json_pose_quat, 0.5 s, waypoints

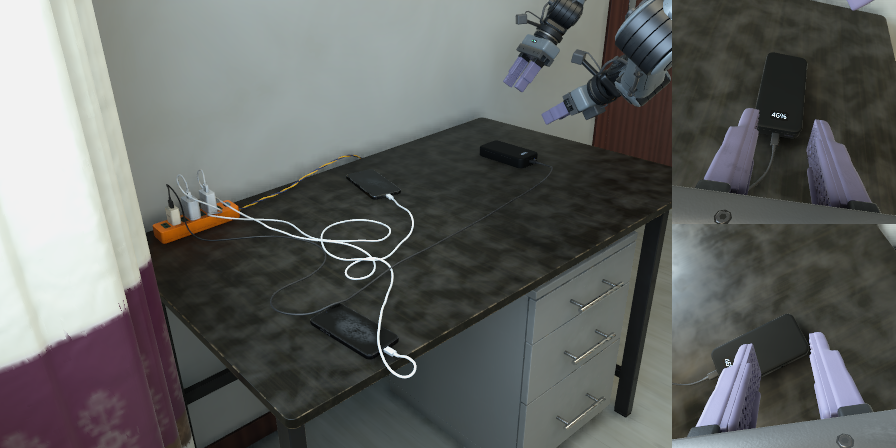R 548 -251 933, 47 40 -78, 67 -74 2, 40. L 434 -121 897, 70 -40 -58, -50 -87 0, 40. Base. Camera 313 1417 1380, 37 -81 -45, -92 -39 -7
{"right": {"position": [0.548, -0.251, 0.933], "rotation": [0.108, -0.880, -0.344, -0.310], "gripper": 0.040}, "left": {"position": [0.434, -0.121, 0.897], "rotation": [0.116, 0.860, -0.230, 0.441], "gripper": 0.040}, "base": [0.000, 0.000, 0.000]}

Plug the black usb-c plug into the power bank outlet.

{"right": {"position": [0.548, -0.250, 0.933]}, "left": {"position": [0.431, -0.118, 0.909]}}
